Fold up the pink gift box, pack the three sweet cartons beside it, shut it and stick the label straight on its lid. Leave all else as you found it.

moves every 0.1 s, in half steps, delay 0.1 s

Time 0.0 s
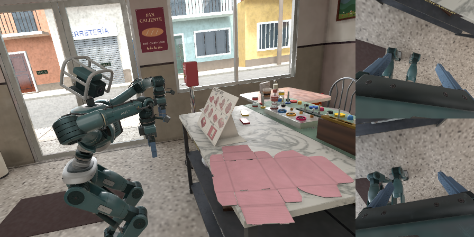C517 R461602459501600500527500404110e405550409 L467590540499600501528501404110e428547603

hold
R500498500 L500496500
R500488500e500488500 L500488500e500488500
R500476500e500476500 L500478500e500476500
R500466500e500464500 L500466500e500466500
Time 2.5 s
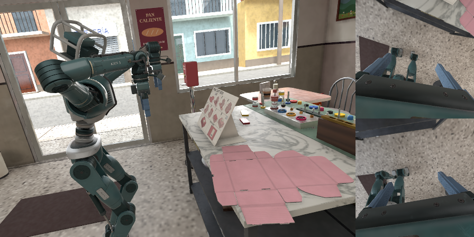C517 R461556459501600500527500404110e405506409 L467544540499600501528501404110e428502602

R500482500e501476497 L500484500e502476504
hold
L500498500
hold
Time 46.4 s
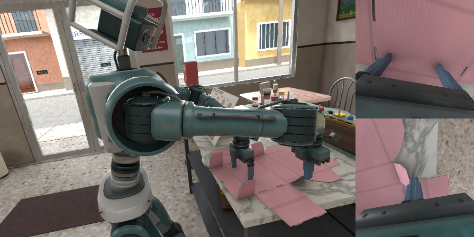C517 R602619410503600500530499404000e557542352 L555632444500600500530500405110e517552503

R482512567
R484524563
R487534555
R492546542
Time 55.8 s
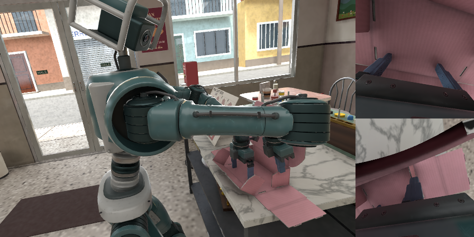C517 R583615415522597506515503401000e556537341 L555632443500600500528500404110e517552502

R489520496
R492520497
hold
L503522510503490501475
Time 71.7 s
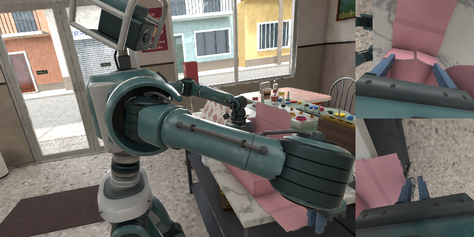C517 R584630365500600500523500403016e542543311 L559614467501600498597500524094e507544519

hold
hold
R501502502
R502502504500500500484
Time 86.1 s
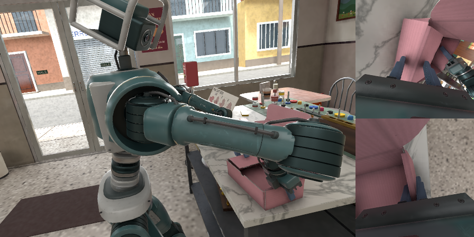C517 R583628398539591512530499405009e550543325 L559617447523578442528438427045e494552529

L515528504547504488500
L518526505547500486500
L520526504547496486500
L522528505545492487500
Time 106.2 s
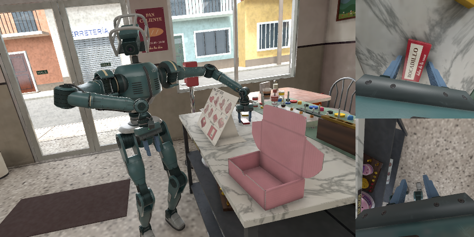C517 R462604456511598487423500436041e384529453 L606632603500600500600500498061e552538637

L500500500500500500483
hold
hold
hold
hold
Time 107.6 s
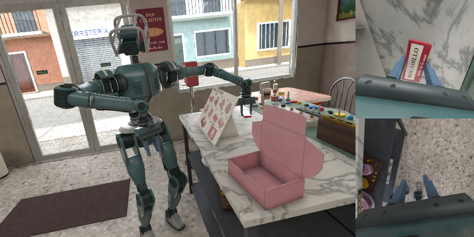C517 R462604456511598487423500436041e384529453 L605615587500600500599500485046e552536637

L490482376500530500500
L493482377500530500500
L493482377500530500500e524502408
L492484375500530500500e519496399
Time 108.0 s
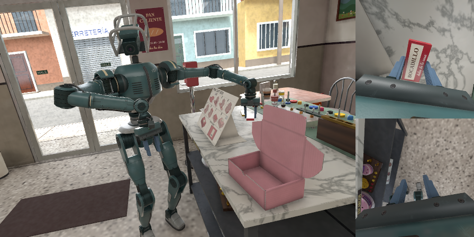C517 R462604456511598487423500436041e384529453 L603611560500600500593500463046e558538620

L492482375500530500500e512500394
L491482377500530500500
L491484377497528499500
L491484377497528499500
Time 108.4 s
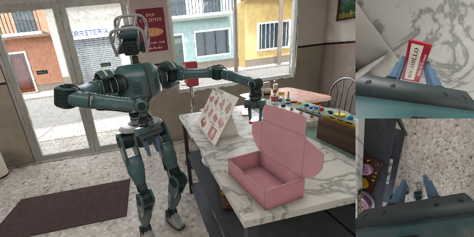C517 R462604456511598487423500436041e384529453 L602608534500600500583501444046e561538598

L486484377500530500500
L476484380500532500500
L453486392499534498500
L428490408499534498500
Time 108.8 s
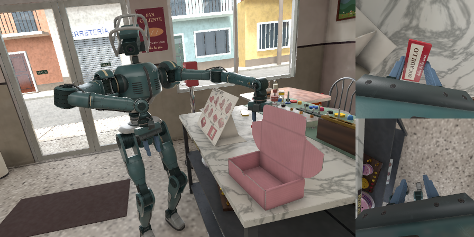C517 R462604455511598487423500436041e384529453 L598605508499600500568500427046e556539572

L404494432499534498500
L390498449500532500500
L383500462500530500500
L381502463500530500500
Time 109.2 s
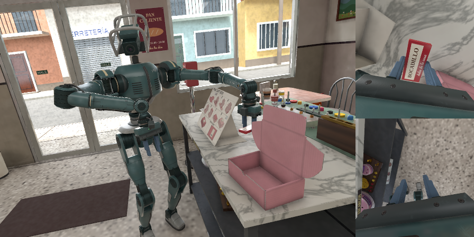C517 R462604456511598487423500436041e384529453 L577604494500600500548500412046e553539565

L379502464500530500500
L387500466500528500500
L430498481500518500500
L474498493
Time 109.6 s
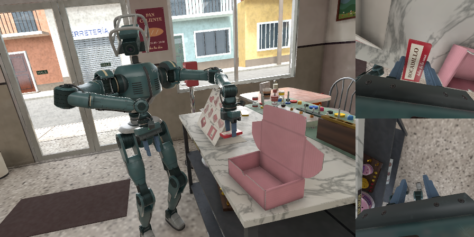C517 R462604456511598487423500436041e384529453 L553604487501600500529500404046e551538562

L500500500
hold
hold
hold
B503498500
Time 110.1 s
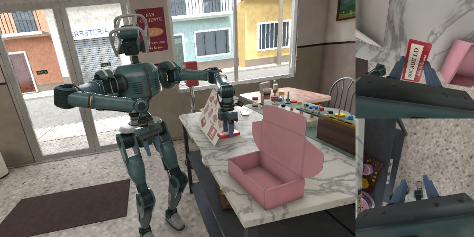C517 R462604456511598487423500436041e384529453 L552604487500600500528500404046e551538561

B511494500
B523487501
B536481501
B546476501
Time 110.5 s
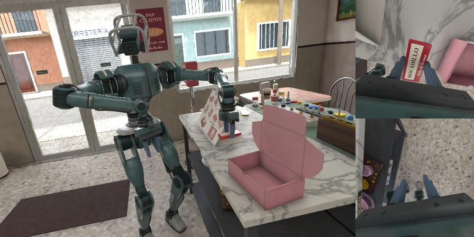C517 R463604451511598486423500436041e384529448 L553604482500600500528500404046e552538556

B552472501
B555470502
B555470502
B553472502
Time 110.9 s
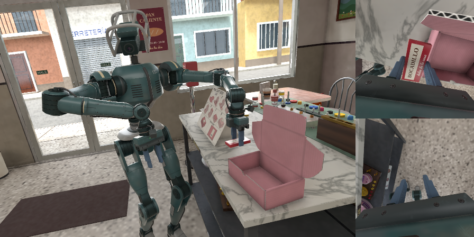C517 R467604427511598487423500436041e389529424 L557604459500600500528500404046e556539533

B547475501
B539479501
B528485501
B515491501
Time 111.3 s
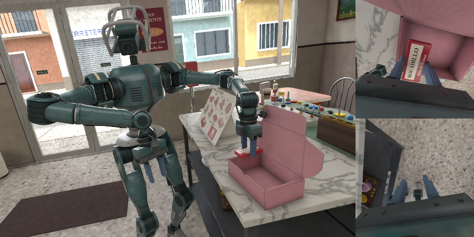C517 R472604404511599487423500436041e393529401 L561604436500600500529500404046e559538510

hold
hold
hold
hold
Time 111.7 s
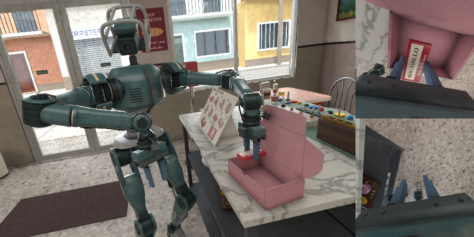C517 R472604400512598487423500436041e394529397 L562604432500600500529500404046e560538506

hold
hold
hold
L516526505
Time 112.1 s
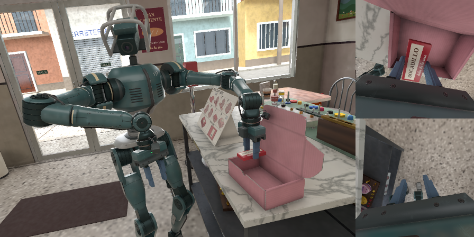C517 R472604400512598487423500436041e394529397 L562604432500600500529500404046e560538507

L529556510
L528578511
L516580505
L505576502
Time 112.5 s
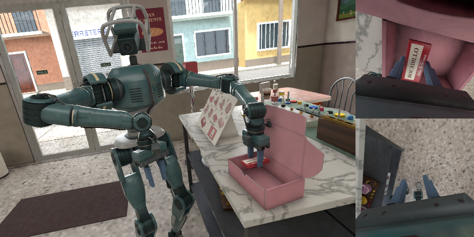C517 R473604400512598487423500436041e394529397 L567616434500600500529500404046e560543507

L502564499
L500552500
L500540500
L497522499
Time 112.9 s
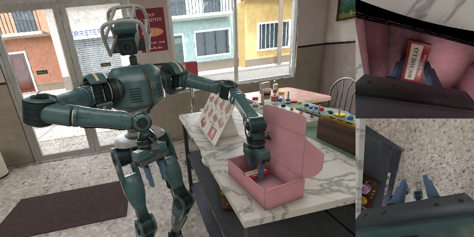C517 R473604400512598487423500436041e394529397 L567629434500600500529500404046e557551505

L500506500
hold
hold
L500498500
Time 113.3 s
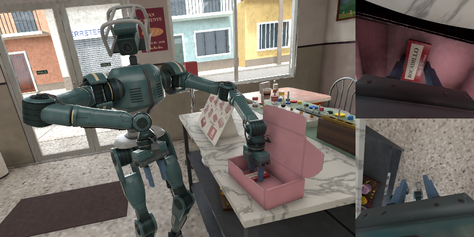C517 R473604400512598487423500436041e394529397 L567631434500600500529500404046e556552504

L500498500500500500530
hold
L500500500
hold
hold
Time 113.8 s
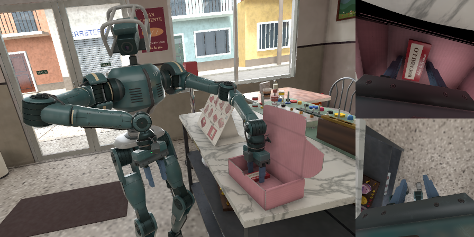C517 R472604400512598487423500436041e394529397 L567631434500600500529500404064e556552504

hold
L500494500
L497462499
L496422500
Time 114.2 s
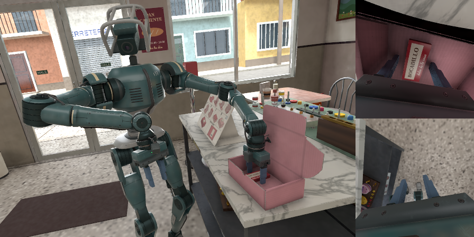C517 R472604400512598487423500436041e394529397 L567631434500600500529500404076e556552504

L494392501
L491382509500496500500
L486382529500486500500
L483390555500476500500
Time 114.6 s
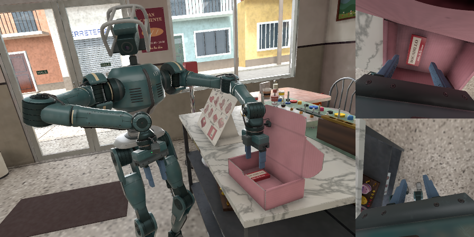C517 R472604400512598487423500436041e394529397 L566611435501600500530499405076e561542508

L484402577498468501500
L485414592499462503500
L492422602499458503500
L501428606500456500500
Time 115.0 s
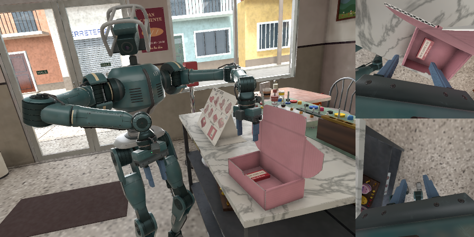C517 R472604400512598487423500436041e394529397 L562589449501600498550498413076e568532525

L516440610500452500500e509474609
L533456613501450502500e501482611
L554478614502448504500
L567496609502448504500
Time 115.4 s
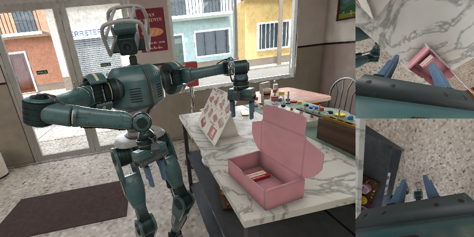C517 R472604400512598487423501436041e394529397 L565576472502600498576497435076e570527548

L575512606504450503500
L577522602504452503500
L577530602504454503500
L573534602501456502500
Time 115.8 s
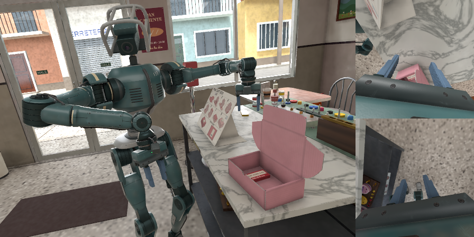C517 R472604400512598487423500436041e394529397 L580577495500600499594500466076e566530568

L564538607501458502500
L556540608503458501500
L547542613502458499500
L541542614501460497500
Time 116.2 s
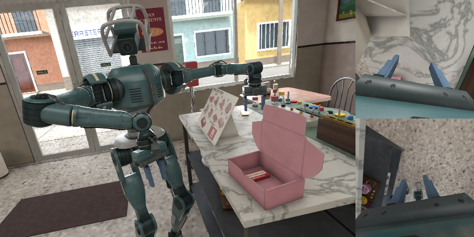C517 R472604400512598487423500436041e394529397 L594585517498600500600502498076e560532583

L535544616501460497500
L531546616500460500500
Re499500498 L526546616500462500500e457506548
L524546617500462500500e459506543
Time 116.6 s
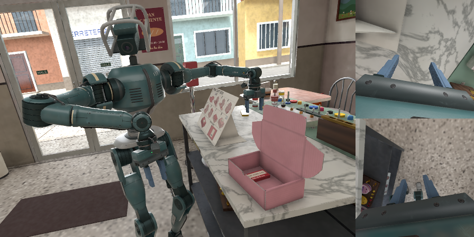C517 R472604400512598487423500436041e394529397 L601595542499600500596501527076e551533596

L522546616499462498500e461506535
L521548619502462499500
L522548616502462499500
L523548618500462500500
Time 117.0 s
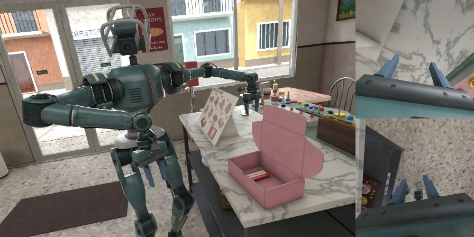C517 R472604400512598487423500436041e394529397 L606605567499600500585501553076e543534603

L522548616499462498500
L520546608501464497500e497508499
L514528569502478499500
L505508524
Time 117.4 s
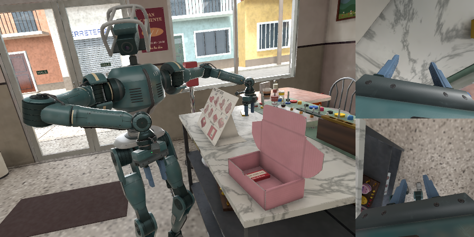C517 R472604400512598487423500436041e394529397 L610615591500600500567500574076e541534605

hold
hold
B499501500
B494503501
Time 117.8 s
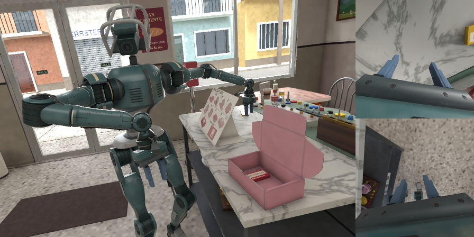C517 R472604400512598487423500436041e394529397 L611616595500600500564500576076e542535605

B486508503
B476515505
B466521507
B458526509
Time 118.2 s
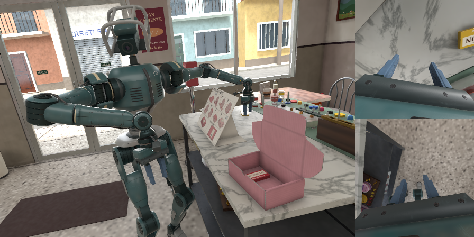C517 R473604406512598487424501435041e394529403 L610616602500600501564500577076e540535612

B451529511
B446532512
B443534512
B442535512
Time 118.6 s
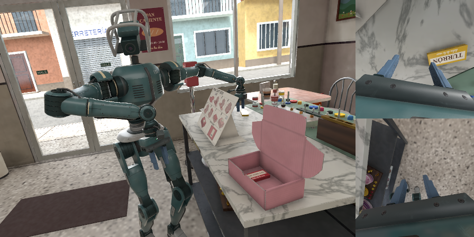C517 R473604431512598487426500433041e395529424 L604616630500600500562500579076e534535638

B443534512
B445533512
B450530511
B456527509
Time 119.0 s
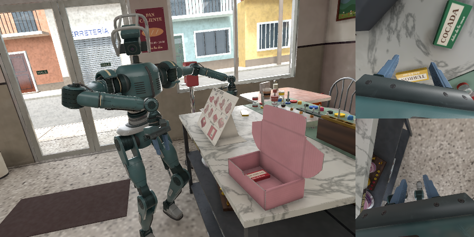C517 R473604460512598488428500430041e394529451 L596616664500600500559500581076e526535669

B464522508
L501500497 B472517506
B482510504
B492505502
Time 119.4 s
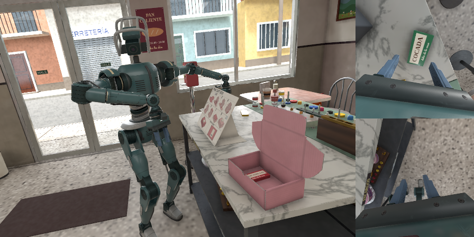C517 R472604480513598488430500428041e394529469 L591616687500600500557500582076e520535690

hold
hold
hold
hold
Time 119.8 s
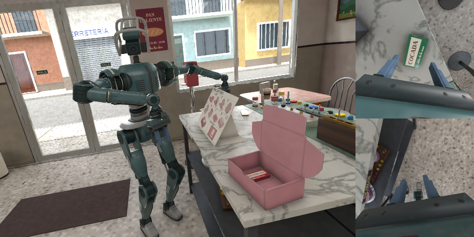C517 R472604482513598488430500428041e394529471 L590616689500600500556500583076e520535692

hold
hold
L500524500500500500496
L498550501500502500500
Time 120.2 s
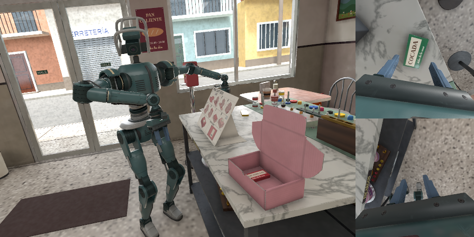C517 R472604482513598488430500428041e394529471 L590616689500600500556500583076e520535692

L498562501
L498560501500502500500
L498548501500502500500
L498534501
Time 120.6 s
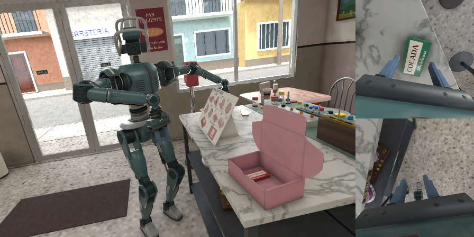C517 R472604482513598488430500428041e394529471 L589627690500600500557500582072e525535689

L500518500
hold
hold
hold
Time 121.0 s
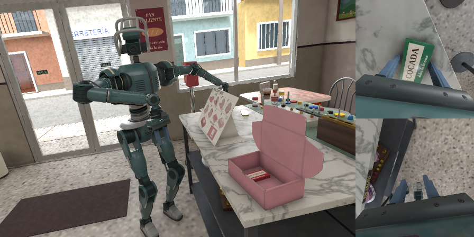C517 R472604482513598488430500428041e394529471 L589632690500600500558500582072e527536687

hold
L500500500500500500483
hold
hold
hold
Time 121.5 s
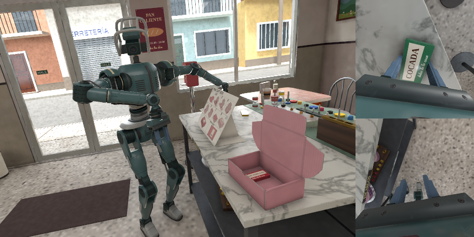C517 R472604482513598488430500428041e394529471 L589632690500600500558500582058e527536687

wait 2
L500496500
L499484498
L499444485500506500500
L501408466500514500500
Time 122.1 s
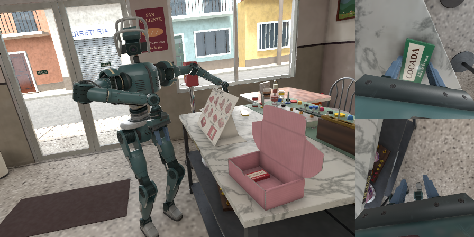C517 R472604482513598488430500428041e394529471 L589630689500600500558500581057e526535688

L504412431500532500500
L507442396500546500500
L509466373500554500500
L509474369500556500500
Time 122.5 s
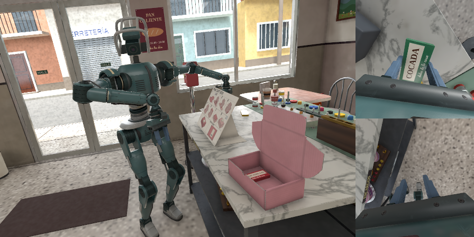C517 R472604482513598488430500428041e394529471 L590614673500600500577500564057e522533691

L507476369500558500500
L507478369500558500500
L508478371500556500500
L508478371498556501500
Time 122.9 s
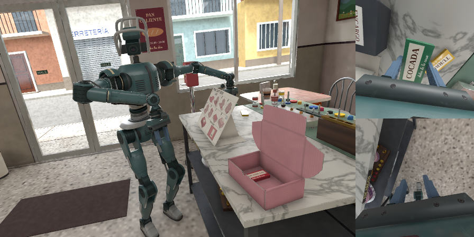C517 R472604482513598488430500428041e394529471 L592609645500600501596500526057e530533684

L508476371498556501500
L507476369500556500500
L507476369500556500500e553498422
L507478378500552500500e545494424
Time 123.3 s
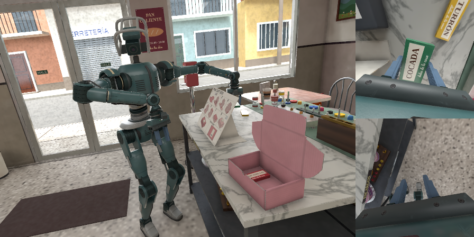C517 R472604482513598488430500428041e394529471 L594605617500600500599500485057e541534672

L503486425500532500500e528494448
L501494475500512500500
hold
hold
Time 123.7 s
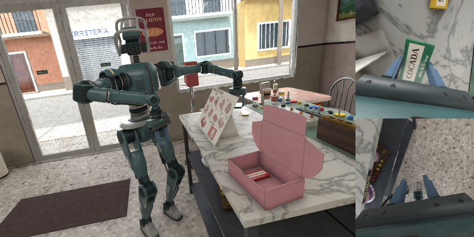C517 R472604482513598488430500428041e394529471 L595602604500600501594500465057e547533660

L500500500
hold
hold
L500500500
hold
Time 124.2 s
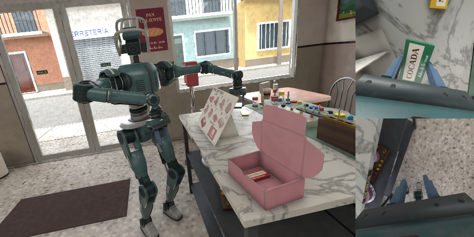C517 R472604482513598488430500428041e394529471 L595602604500600500594500466057e547533660

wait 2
B502499500
B507495500
B514490500
B521485500
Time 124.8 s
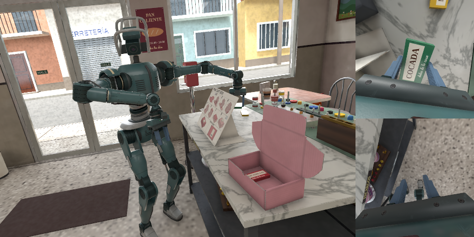C517 R472604481513598488430500428041e394529470 L595602603500600500594500466057e548533659

B529480500
B535476500
B540472499
B545469499
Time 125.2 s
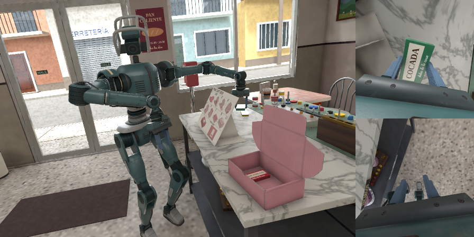C517 R474604467513598488430500428041e396529456 L597602590500600500594500466057e550533646

B549466500
B552464500
B553462500
B554462499
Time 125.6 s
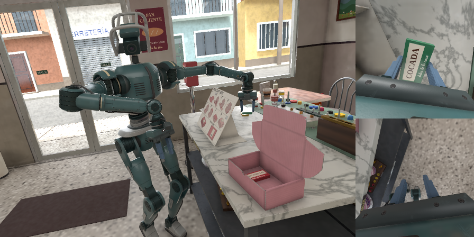C517 R477604446513598488430500428041e400529432 L601602568500600500594500466057e554533621

B554462499
B553463500
B551465500
B547467500
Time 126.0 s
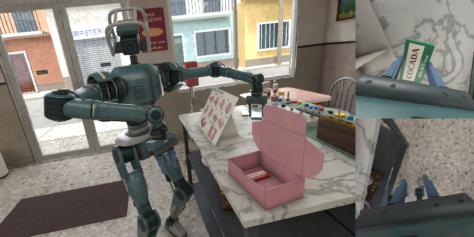C517 R482604415513598488430500428041e404529404 L605603537500600500594500466057e558533593

B543470499
B538474500
B532478500
B526482500
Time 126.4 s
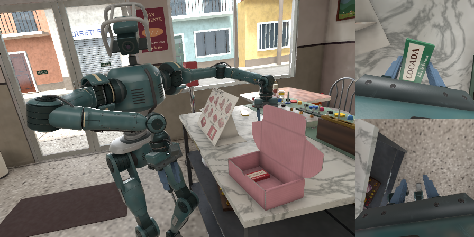C517 R485604392513598488430501428041e407529381 L609602514500600500594500465057e562533570

B519487500
B512492500
hold
hold
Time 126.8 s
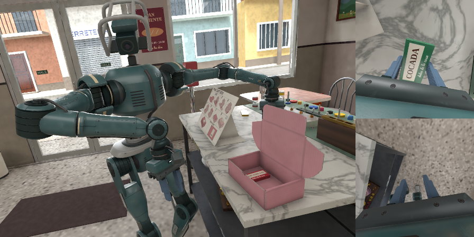C517 R487604382513598488430501428041e409529371 L610603503500600501594500465057e563533560

L491498500 B500500500
L451494486500508500500
L408492472499516498500
L385488465499520498500
